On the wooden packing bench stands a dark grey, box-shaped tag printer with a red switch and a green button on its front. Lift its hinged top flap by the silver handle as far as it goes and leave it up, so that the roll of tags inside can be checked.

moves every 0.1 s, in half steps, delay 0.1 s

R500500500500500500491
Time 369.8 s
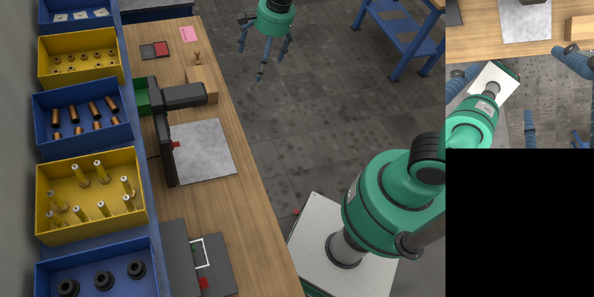C557 R540680448489599498421492561128e662581397

R499502484502496501500
R493508461502492504483
R489516432504486508500
R483524411506480509491
R482530398507476512500
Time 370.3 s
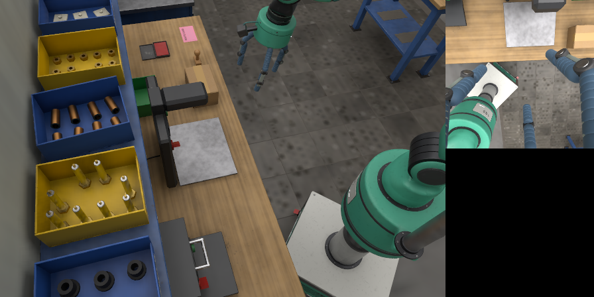C557 R538683438485599500417488554108e665581395

R482532395507476512491
R486536396504476512500
R486540396502476511491
R487540399502476511500
R487542399501476513492
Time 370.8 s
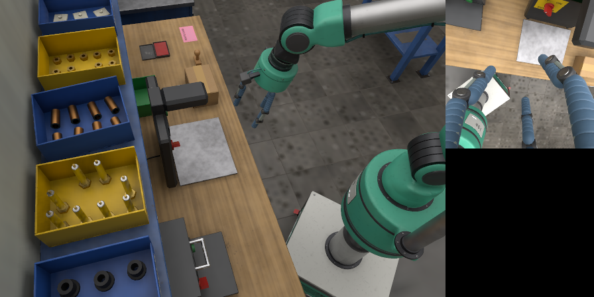C557 R534693410476597502409476533084e672582391

R487544399501476513500
R489546400501476513491
R487550402501476513500
R487550402499478512491
R487550402498478513500
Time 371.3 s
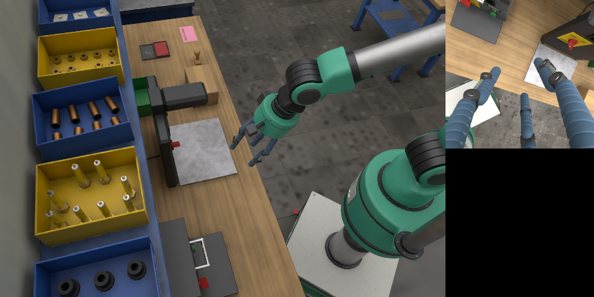C557 R531706383465594499407466512064e673583390

R486554403498478513491
R487556406498478513500
R484558407497478515500
R484560407497478515500
R483562408497480515500
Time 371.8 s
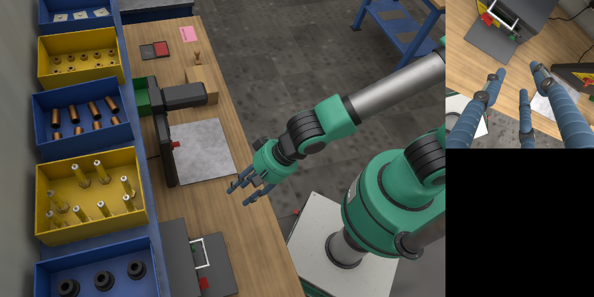C557 R527722354454589490412454492050e663586386

R476568411496482517500
R473568416495482518500
R472564428495484518500
R472560442495486518500
R473550458496490517500
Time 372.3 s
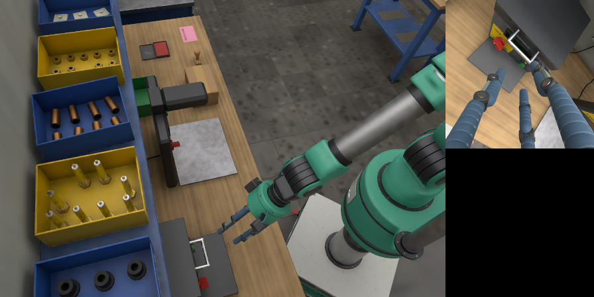C557 R520738335445582482420442481050e651590381

R476536471497494512500
R485522483497498508500
R495508494
hold
hold
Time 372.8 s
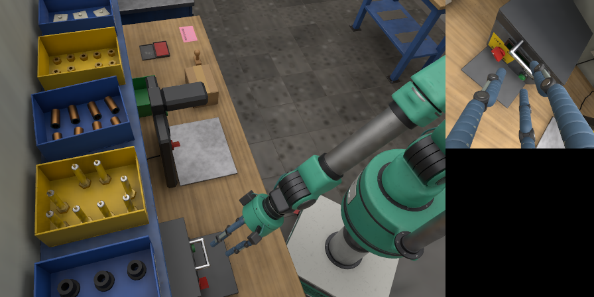C557 R516745330440577478426436480050e642595377

R488514499
R477530499502500501500
R467544495
R464544492
R464542492
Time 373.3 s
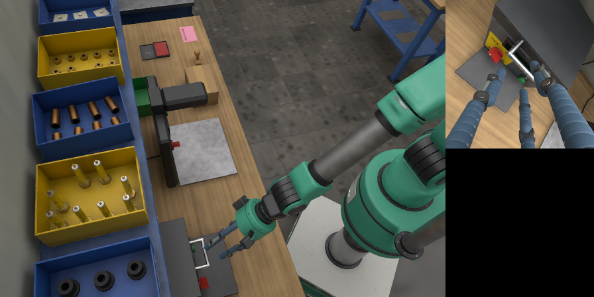C557 R510753329440577478426436479050e632599373

R470534491499500502465
R482520495
R489508498
hold
hold
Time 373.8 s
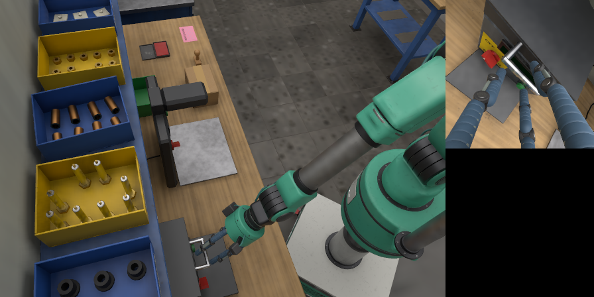C557 R505759328439576478426436479042e625603371

R500500500
hold
hold
R503502499500500500493
R503502499500500500504
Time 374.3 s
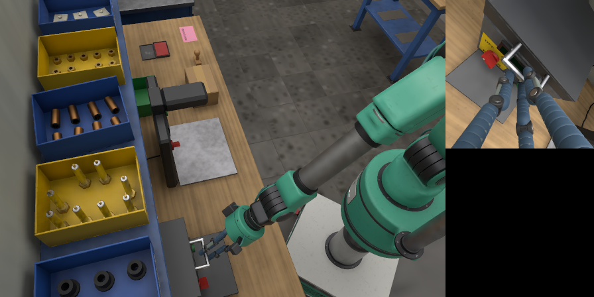C557 R505759328439576478426435479020e625603371

hold
R503502499501500498500
hold
hold
hold
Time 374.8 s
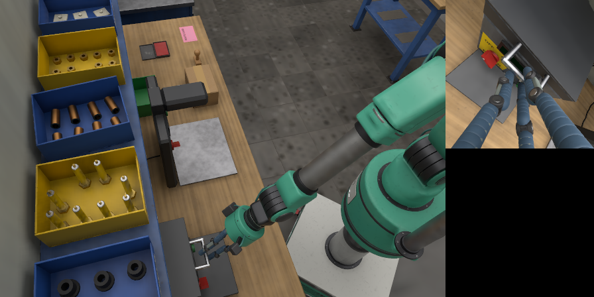C557 R505759328439576478426436479020e625603371

R500488500497500508500
R498472499495498518500
R497450498492498529500
R492440497489498534500
R491440496490498536500
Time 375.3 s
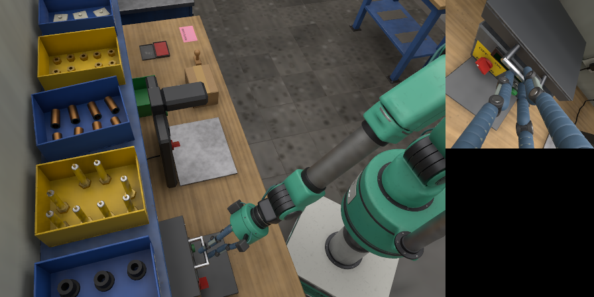C557 R504751327426562474440422483020e630602373

R488440497490498536500
R486440495490500536500
R485444494488498538500
R482446495490498539500
R480446494490500539500
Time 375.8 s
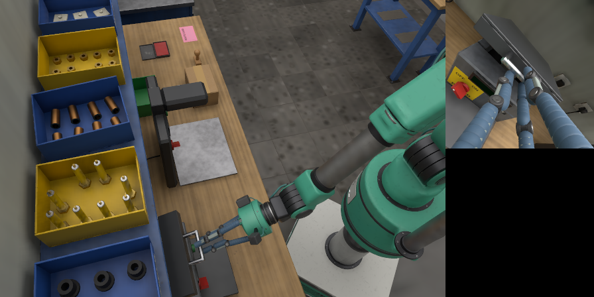C557 R500737326412536468466407490021e632604374

R477448494490500539500
R474448492489500541500
R471452492489500541500
R470452491490500539500
R465454491488500538500
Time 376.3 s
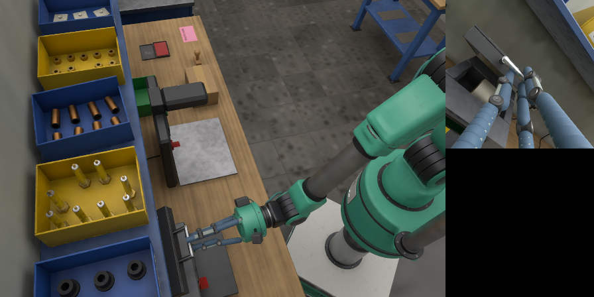C557 R493724324406500467500400500020e625612371

R462454488488500538500
R459458489490500539500
R457460488490500536500
R457462488491500535500
R455462488491502535500
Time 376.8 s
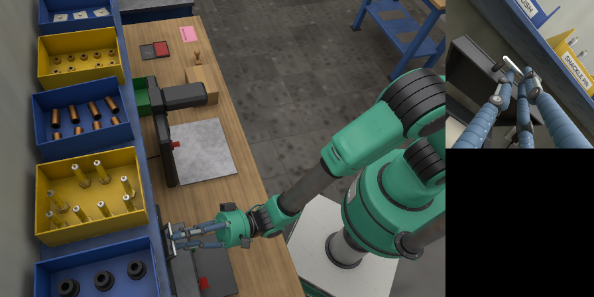C557 R483712321412464469535407510021e610627366

R451464486491502535500
R451466486489502534500
R456470487491502530500
R459476489492500526500
R470482491496500517500
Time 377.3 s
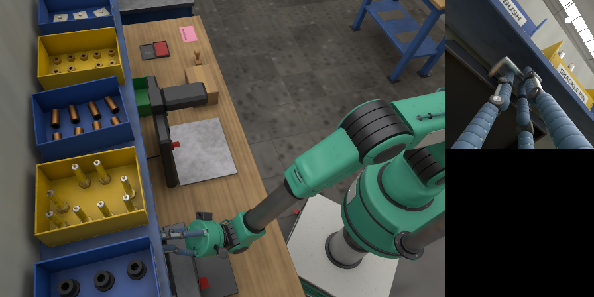C557 R469703318430433476564426518020e590648360

R480488494
R488492497
R492494497
R492494497
hold
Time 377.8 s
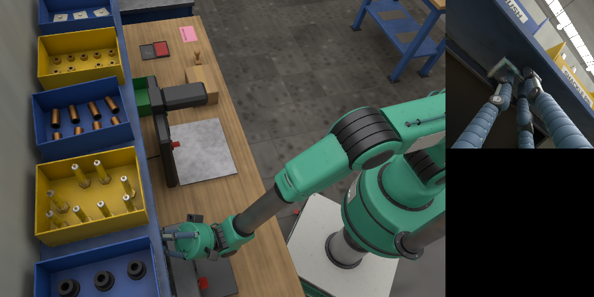C557 R466702317431431476566427518020e589649359

hold
R498500499501500498510
R500502500501500498509
hold
Re477486491
R498500499500500500500
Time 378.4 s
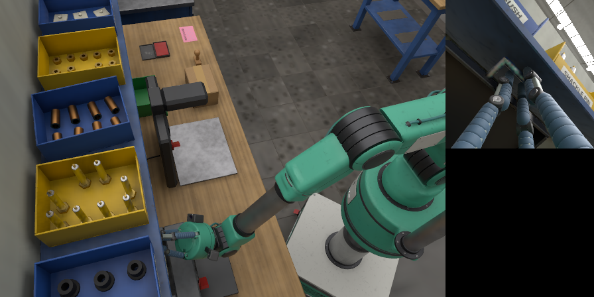C557 R467702317431432476566427518023e589649359

R502502501
R512510503
R522520507499500497500
R528528509503500488500
R534528511506498480513
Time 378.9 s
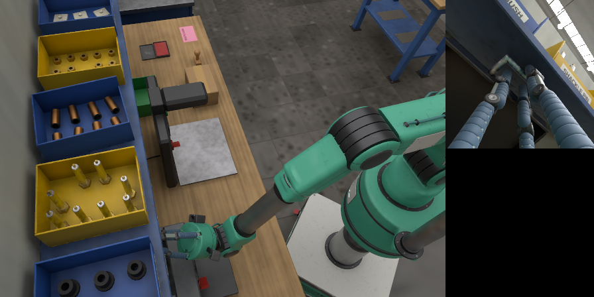C557 R469704318430432476565426518029e588649359

R543528512508498471500
R549530514510500468540
R558526515510500468540
R562526516509498465540
R566520516509498465540
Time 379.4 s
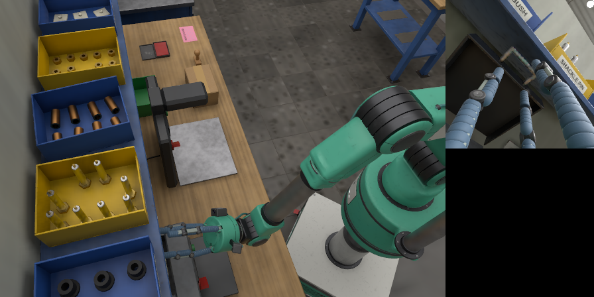C557 R481712321416454471544411512069e601634363

R568514518509500465540
R566516516509500465527
R569512516511498466500
R568508518511498466500
R566508516508498467500
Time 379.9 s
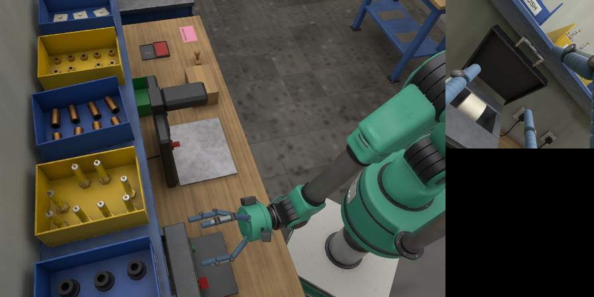C557 R501718327406489467511401503128e628610372

R560506515507498468500
R551504513508500471500
R538502512509500477500
R527500506507500483500
R512500503
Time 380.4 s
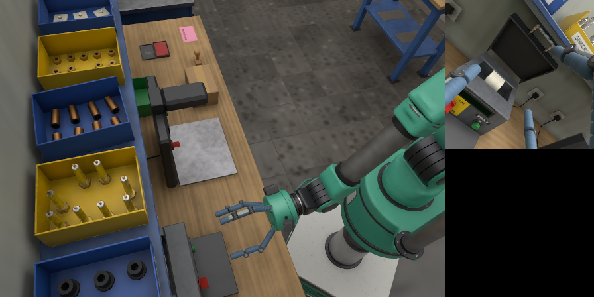C557 R516719330407515466486401496128e648599379

hold
hold
Re488488497
Re488488497
hold
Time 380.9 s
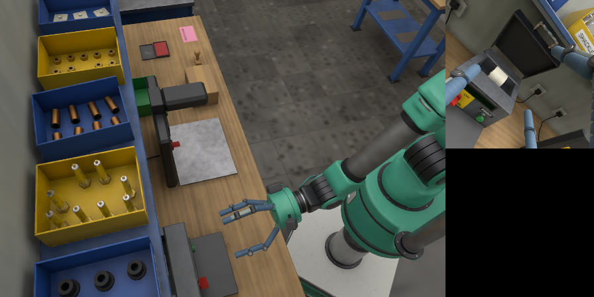C557 R517719331407517467484401495128e647597379

hold
hold
hold
hold
hold
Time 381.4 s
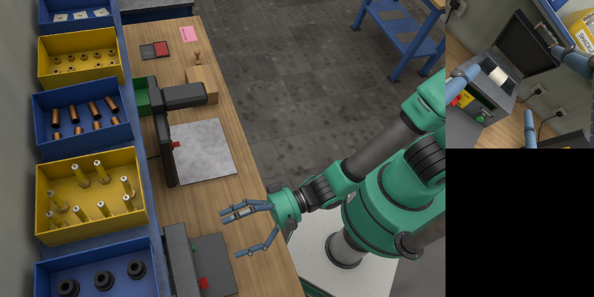C557 R516719331407517467484401495128e647597378

hold
hold
hold
hold
hold
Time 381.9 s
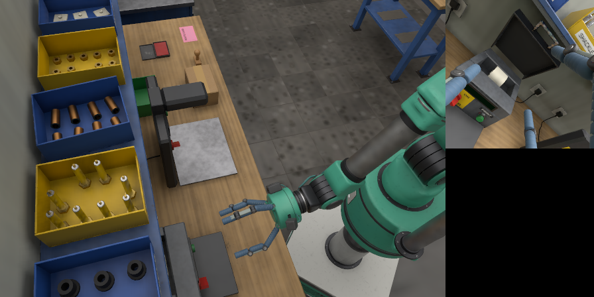C557 R516719331407517467484401495128e647597378

done
